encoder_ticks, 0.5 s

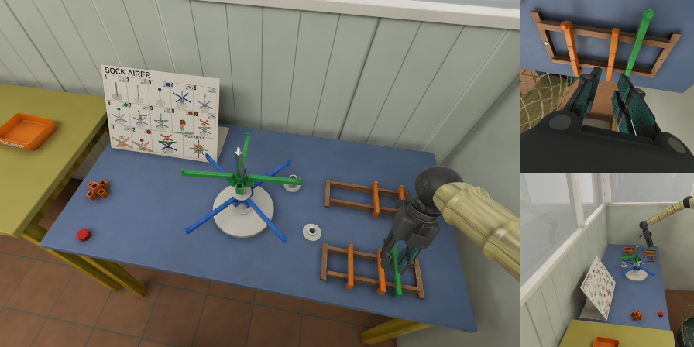R joints 95 72 61 94 -80 -85 24, 593 -575 860, -37 4 -93, -10 -100 -1, 30. Torso joints 735. Camera 273 -302 1552, 58 14 -80, 25 -97 1
3124,2869,2737,3113,1136,1087,2322,30,735

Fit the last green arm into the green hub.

3101,2884,2728,3097,1082,1106,2194,30,734
